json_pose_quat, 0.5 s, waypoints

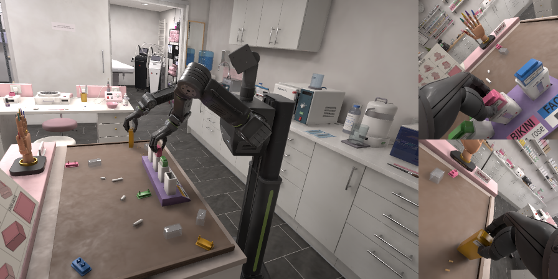R 594 -350 951, 0 1 -100, 100 -3 0, 21, tips 13 22 105, 18 55 105, 3 56 105, -11 54 102, -23 56 92. L 438 -14 984, 0 -2 -100, -98 -20 0, 18, tips 12 -25 104, 17 -55 105, 3 -55 105, -11 -54 102, -23 -52 91. Base. Camera 444 1053 1452, -21 -91 -35, -98 18 10
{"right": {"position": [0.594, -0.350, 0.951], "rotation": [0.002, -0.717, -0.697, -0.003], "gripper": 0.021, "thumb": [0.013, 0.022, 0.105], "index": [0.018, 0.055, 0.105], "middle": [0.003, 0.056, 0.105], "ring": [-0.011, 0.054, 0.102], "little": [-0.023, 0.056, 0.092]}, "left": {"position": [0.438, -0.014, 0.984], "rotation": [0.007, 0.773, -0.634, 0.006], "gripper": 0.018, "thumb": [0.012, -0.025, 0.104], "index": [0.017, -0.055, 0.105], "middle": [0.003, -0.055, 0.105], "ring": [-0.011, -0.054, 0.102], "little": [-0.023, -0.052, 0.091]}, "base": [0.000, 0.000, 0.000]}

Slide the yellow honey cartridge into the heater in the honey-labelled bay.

{"right": {"position": [0.594, -0.349, 0.950], "gripper": 0.003, "thumb": [0.015, 0.043, 0.097], "index": [0.017, 0.043, 0.101], "middle": [0.003, 0.050, 0.103], "ring": [-0.010, 0.051, 0.101], "little": [-0.023, 0.053, 0.092]}, "left": {"position": [0.438, -0.013, 0.970], "gripper": 0.021, "thumb": [0.012, -0.022, 0.104], "index": [0.017, -0.057, 0.105], "middle": [0.003, -0.057, 0.105], "ring": [-0.011, -0.055, 0.102], "little": [-0.023, -0.054, 0.091]}}
